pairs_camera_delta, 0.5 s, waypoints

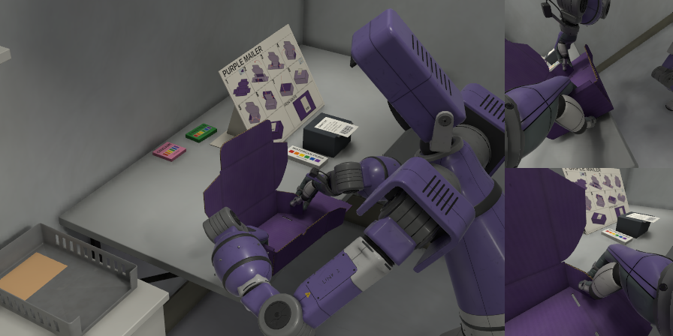R 119 96 2121, -56 70 45, -1 -55 84, 0, tips 24 43 123, 19 54 126, 4 50 123, -12 46 120. L 10 238 1919, 4 81 59, -53 52 -67, 6, tips 16 -41 122, 21 -61 123, 4 -63 124, -12 -64 122. Base. Camera 1273, 0 -84 -54

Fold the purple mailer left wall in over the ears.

R: position x=+3 y=+10 z=-1 rotation rx=+1.5 ry=+1.5 rz=-0.3 thumb thumb_x=-1 thumb_y=+31 thumb_z=-18 index index_x=+0 index_y=-21 index_z=-10 middle middle_x=+1 middle_y=-6 middle_z=-3 ring ring_x=+0 ring_y=-2 ring_z=-1 | L: position x=+10 y=+14 z=+0 rotation rx=+1.9 ry=-1.2 rz=-2.8 grip=-6 thumb thumb_x=+2 thumb_y=-14 thumb_z=-6 index index_x=+0 index_y=+4 index_z=-1 middle middle_x=+0 middle_y=+4 middle_z=-1 ring ring_x=+0 ring_y=+3 ring_z=-1 | base forward=+0 left=+0 turn_left=+0.0
